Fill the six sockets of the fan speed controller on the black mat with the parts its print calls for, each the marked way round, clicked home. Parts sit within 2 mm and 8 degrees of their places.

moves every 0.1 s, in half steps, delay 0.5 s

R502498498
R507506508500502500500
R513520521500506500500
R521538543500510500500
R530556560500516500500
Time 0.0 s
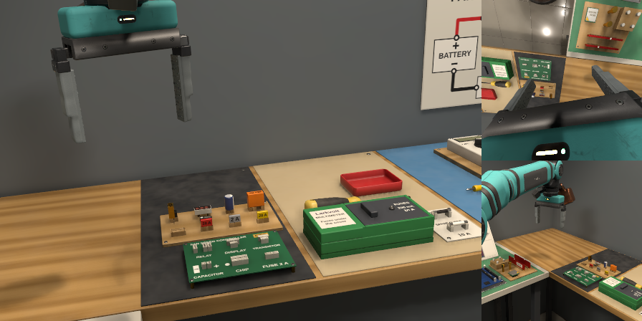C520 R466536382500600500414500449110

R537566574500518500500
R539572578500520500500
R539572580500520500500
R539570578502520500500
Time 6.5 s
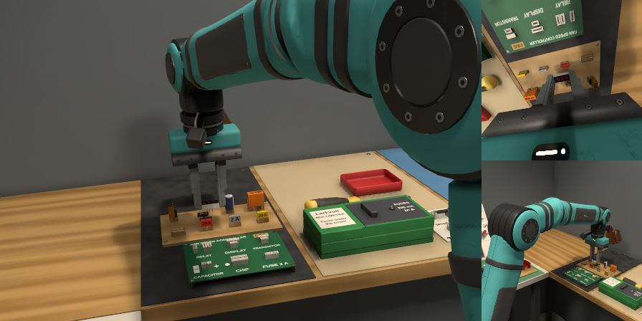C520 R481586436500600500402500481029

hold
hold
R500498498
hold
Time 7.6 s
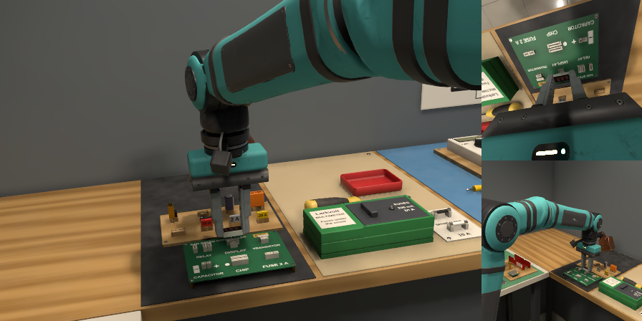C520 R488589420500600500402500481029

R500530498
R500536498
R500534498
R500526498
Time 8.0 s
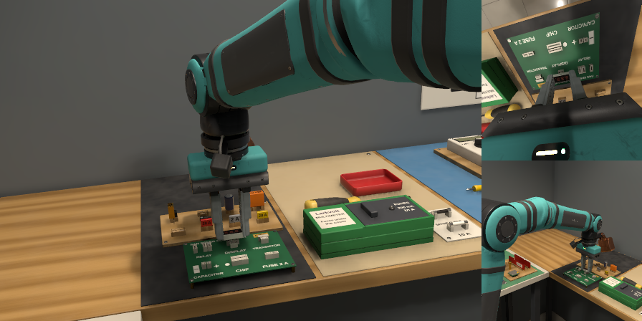C520 R488590420500600500402500481029

R500512498
R500498498
R500494498
hold
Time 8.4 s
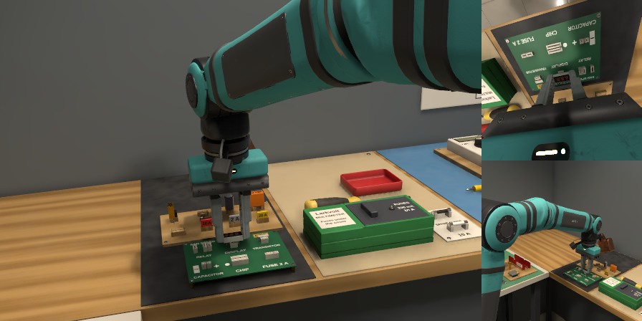C520 R488592420500600501402500481029

hold
hold
R500494498500500500511
hold
hold
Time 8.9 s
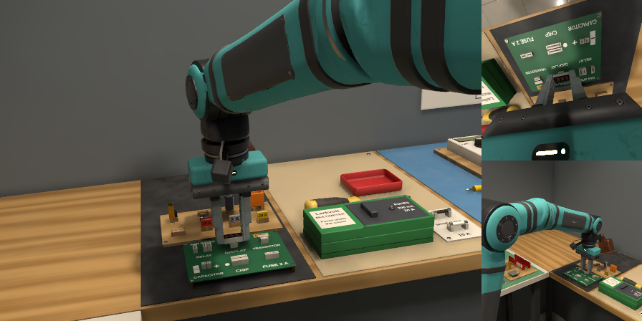C520 R488592420500600500402500481029

hold
hold
hold
R500482498
R498468502
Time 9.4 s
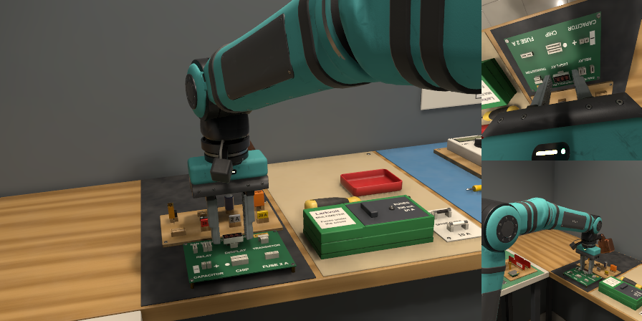C520 R488592420500600500402500481040

R488468525500504500500
R475482552500508500500
R461496581500512500500
R454500593500514500493
R452500595500516500500
R458504587500518500500
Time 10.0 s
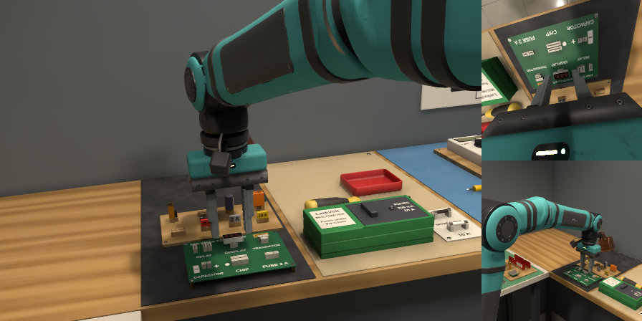C520 R488588421500600500402500482040

R470512562500516500500
R482520535502512500500
R493518512502508500500
R498510502
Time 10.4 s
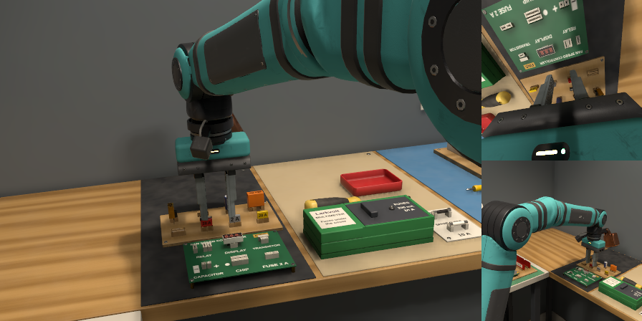C520 R480588436500600499401500490033

R500504498
hold
hold
hold
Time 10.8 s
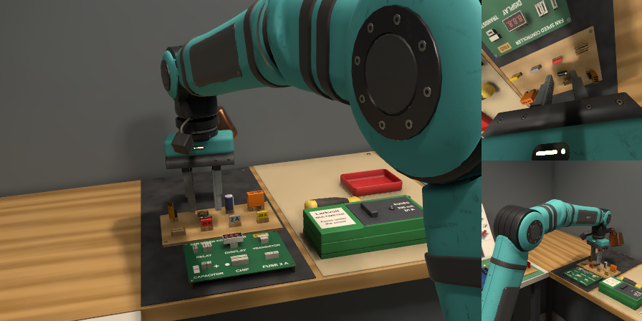C520 R476591445500600500400500498033

R500506498
R500516498
R500518498
R500512498
R500504498
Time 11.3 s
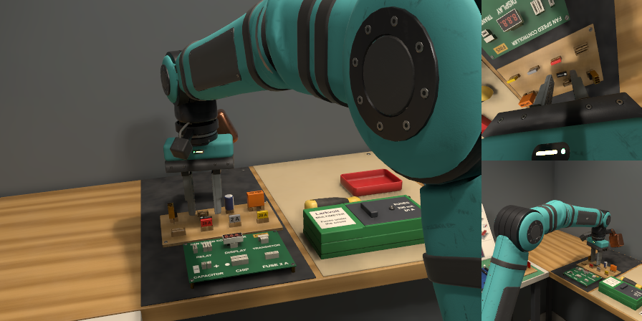C520 R476591445500600500400500499033

hold
R500498498500500500467
hold
hold
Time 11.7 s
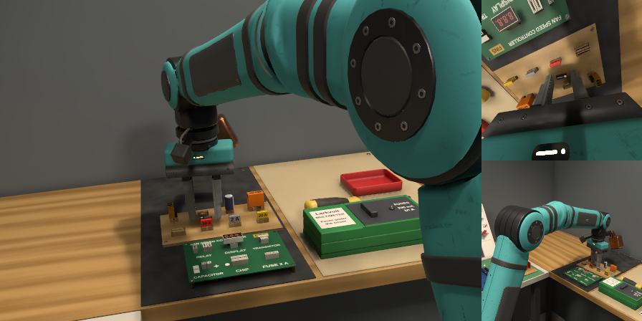C520 R476594445500600500400500499033

hold
hold
hold
R500484498
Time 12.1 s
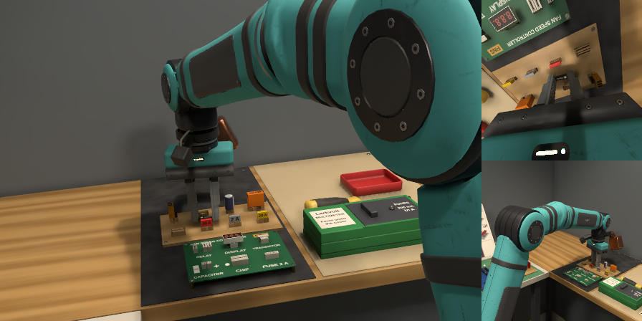C520 R476595445500600500400500499020

R502470496
R509454479500498500500
R517448457500494500500
R529460422500490500500
R539476397500488500500
R544490381500488500500
R546496377500486500500
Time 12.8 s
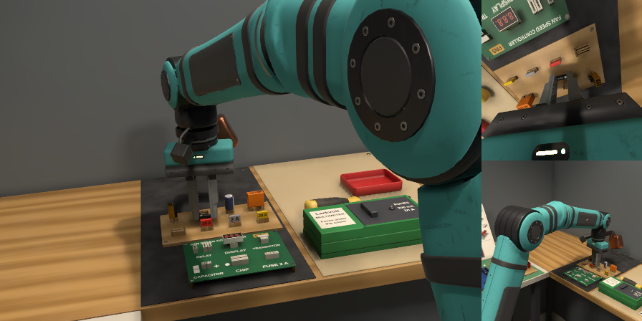C520 R476592445500600500400500499019

R544498379500486500500
R543500389500486500500
R531510418500488500500
R519520449500490500500
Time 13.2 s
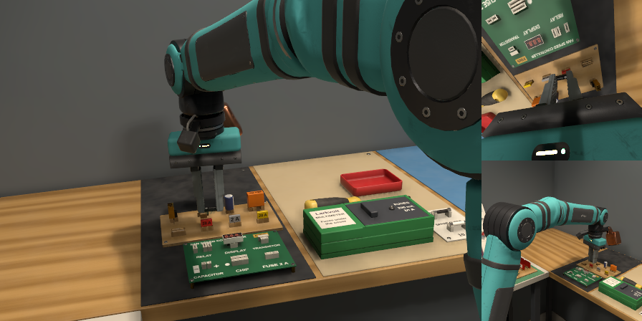C520 R481586432500600500400500493019

R509522477
R503514492
hold
hold
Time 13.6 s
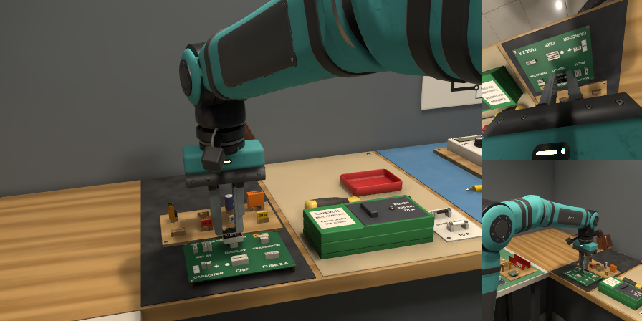C520 R489586412500600500401500485019

hold
R500500498
R500504498
R500508498
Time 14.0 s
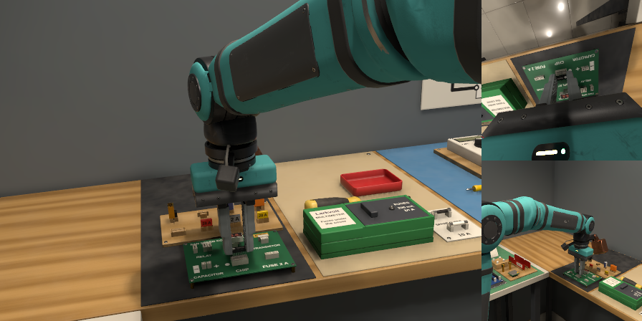C520 R491590407500600500402500481019

R500510498
R500514498
R500518498
R500520498
R500524498
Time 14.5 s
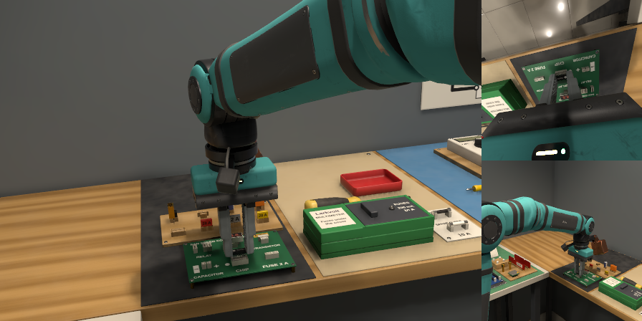C520 R491591407500600500402500481019

R500526498
R500524498
R500510498
R500498498
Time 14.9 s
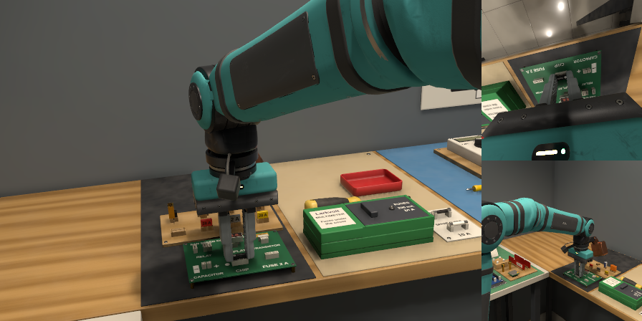C520 R491592407500600500402500481019

R500494498
hold
hold
hold
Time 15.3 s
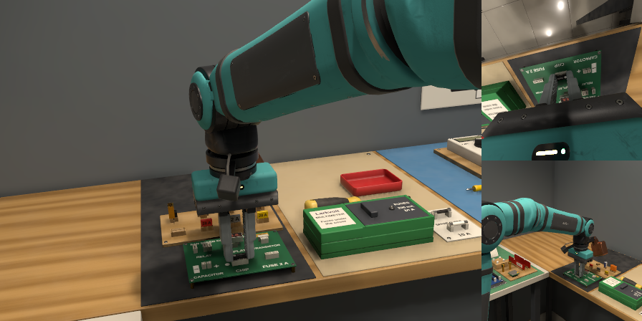C520 R491592407500600500402500482019

R500494498500500500512
hold
hold
hold
hold
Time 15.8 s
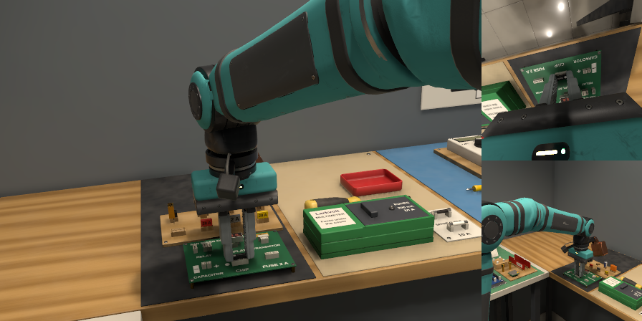C520 R491592407500600500402500482019

hold
R500482498
R498468500
R485460519
R471466540
R452480567
R439490584500500500490
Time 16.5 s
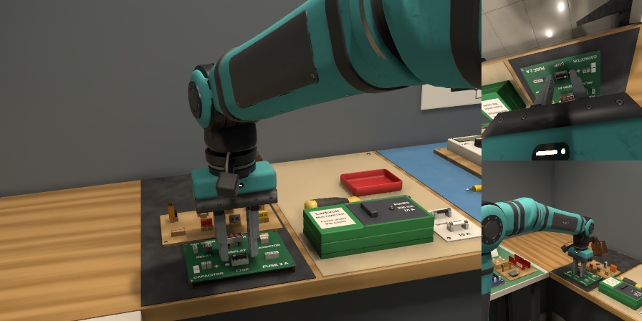C520 R491592407500600500402500482031

R432496593
R430498595
R430498595
R430498593
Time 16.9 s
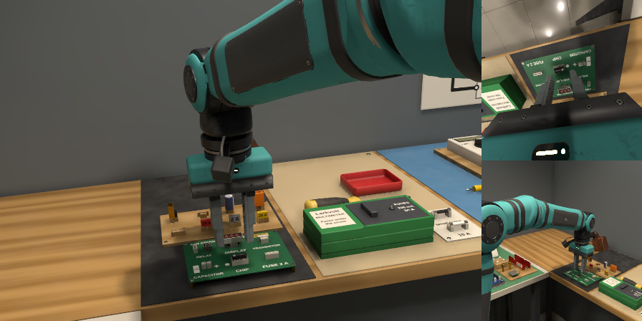C520 R488586412500600500402500482031

R434498588
R439498582
R452498565
R465498546
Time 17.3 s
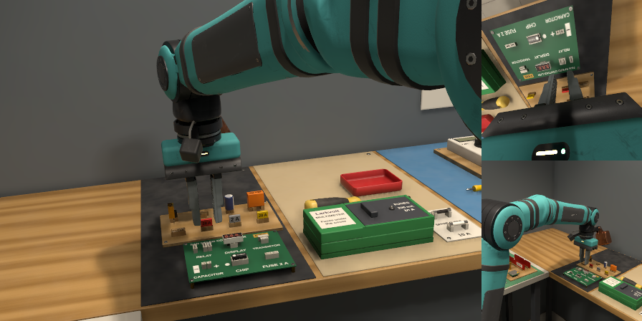C520 R476585428500600500402500482021

R482498525
R493500508
hold
hold
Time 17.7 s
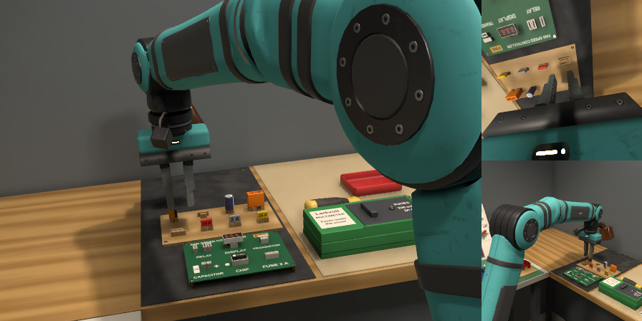C520 R465585443501600499402500481021

hold
R500508500
R500518500
R502524500
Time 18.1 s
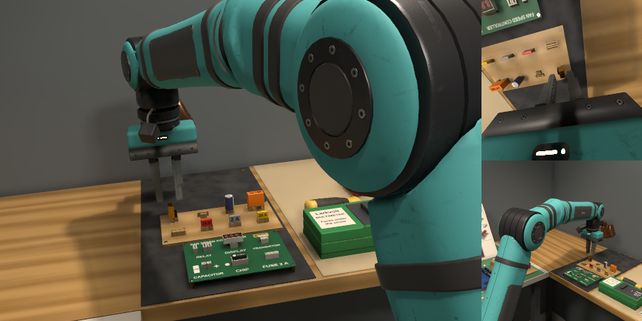C520 R461586448500600500402500482021

R502520498
R502514498
R500508498
hold
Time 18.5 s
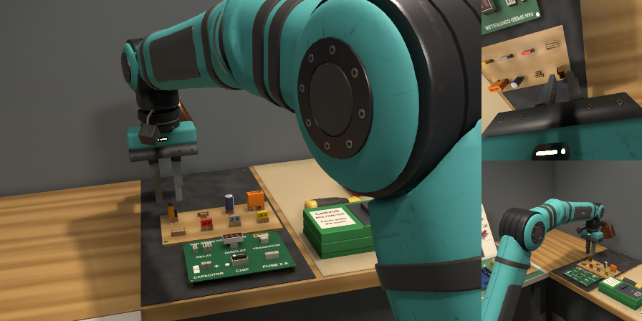C520 R461587448500600500402500482021

hold
R500496498500498500479
hold
hold
